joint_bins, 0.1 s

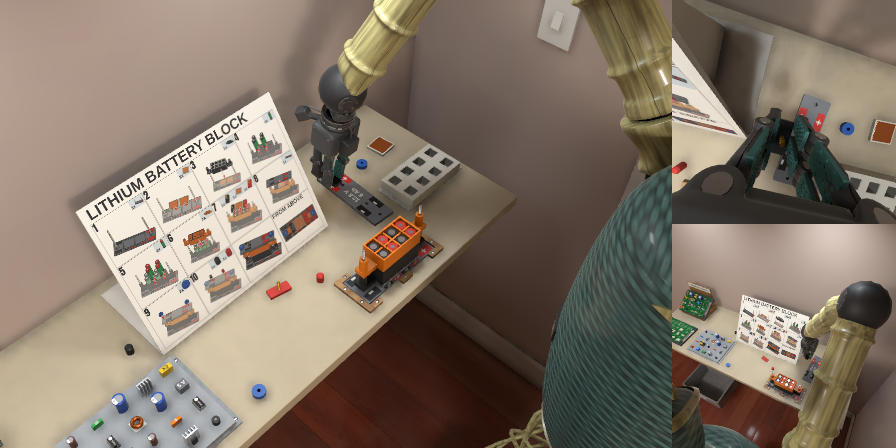R joints 142 14 6 116 -48 -24 58, 702 -270 942, 17 -6 -98, -33 -94 0, 20. Torso joints 643. Camera 238 683 1964, 28 -60 -75, -91 -42 0

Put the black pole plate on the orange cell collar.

134 123 130 137 129 131 134 21 128
